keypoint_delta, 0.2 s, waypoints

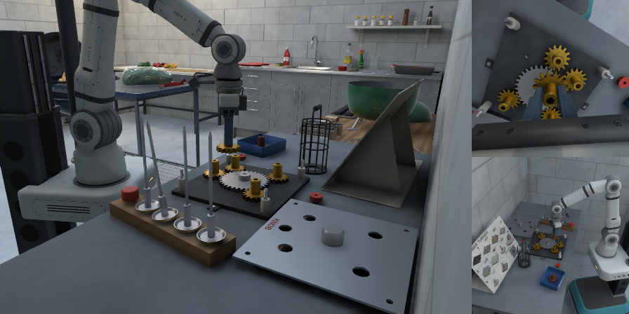R -16 241 880, 0 100 1, -4 -1 100, 23. Base. Camera 356, 0 31 95, 100 -1 0

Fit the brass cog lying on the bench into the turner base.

R468507464499500521501501474 B500500500
